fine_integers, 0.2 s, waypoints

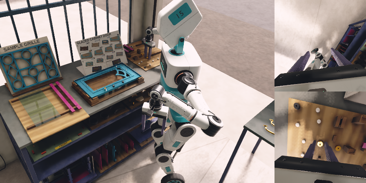R 149 -628 26, 0 0 -100, 61 -79 0, 38. L 260 419 170, 0 0 -100, 94 -35 0, 95. Base. Camera 465 1294 1123, -10 -78 -61, -100 9 4
14945,-62754,2646,-29725,-10061,-3,3804,26014,41916,16972,-25787,-17925,12,9479,0,0,0

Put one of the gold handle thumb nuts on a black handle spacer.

14955,-62746,2661,-29769,-9933,-7,201,26015,41916,16967,-25869,-17813,10,9479,1,2,-7
